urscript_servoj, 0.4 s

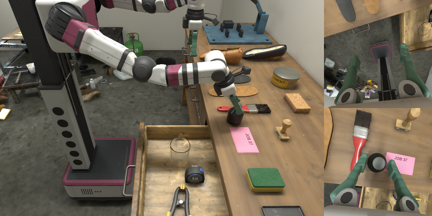R joints 56 26 41 -157 66 -1, 687 -268 222, 53 -3 -85, -5 -100 0, 50. L joints 87 -6 35 -164 115 -149, 523 -62 362, 0 0 -100, 0 -100 0, 100. Torso joints 745. Camera 392 -936 756, 1 77 -63, 100 -1 0
servoj([0.9753, 0.4495, 0.7085, -2.7431, 1.1574, -0.0249]) # right
rq_move(126) # right
servoj([1.5203, -0.1017, 0.6108, -2.8596, 2.0001, -2.6061]) # left
rq_move(0) # left
set_torso([0.745])

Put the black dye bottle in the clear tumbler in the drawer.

servoj([0.9775, 0.4494, 0.7005, -2.7430, 1.1518, -0.0274]) # right
rq_move(228) # right
